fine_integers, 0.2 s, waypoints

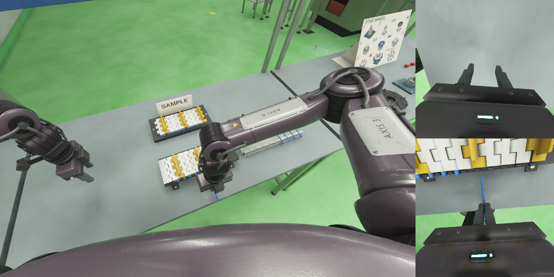R 320 -42 57, 0 0 -100, 29 -96 0, 3. L 394 398 111, 0 0 -100, 95 32 0, 50. Base. Camera 127 -3 664, 56 -5 -83, -8 -100 0
31983,-4215,5667,31056,4542,-36,347,39408,39782,11137,-18266,-25533,-39,4978,0,0,0

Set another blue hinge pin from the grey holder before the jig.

31659,-2399,5713,31099,4536,0,0,39401,39724,11153,-18268,-25527,-60,4978,13,5,0
